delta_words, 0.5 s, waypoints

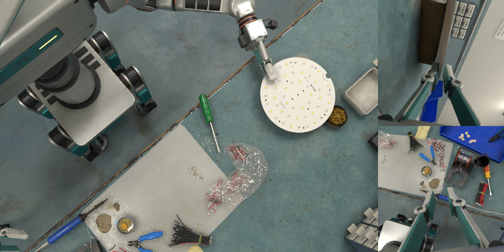R -400 739 -157, 48 85 -22, -42 0 -91, 25. L 266 982 312, 36 4 -93, 1 -100 -4, 11. Camera 1039, 0 99 15, 100 0 0

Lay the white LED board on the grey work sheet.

R right 0 tipaway 0 L close 11
